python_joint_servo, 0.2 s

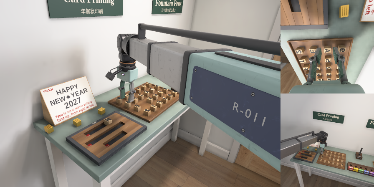R joints 74 86 142 142 0 -86 -120, 251 -715 56, 0 0 -100, 72 -70 0, 36. Torso joints 665. Base. Camera 294 6 434, -12 -89 -44, -99 11 5
arm.servo_j([1.297, 1.501, 0.142, 0.142, 0.004, -1.502, -2.098])
arm.gripper.move(0.036)
torso.move(0.665)
base.move(0.000, 0.000, 0.000)

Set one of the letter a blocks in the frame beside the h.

arm.servo_j([1.302, 1.497, 0.144, 0.144, 0.001, -1.495, -2.103])
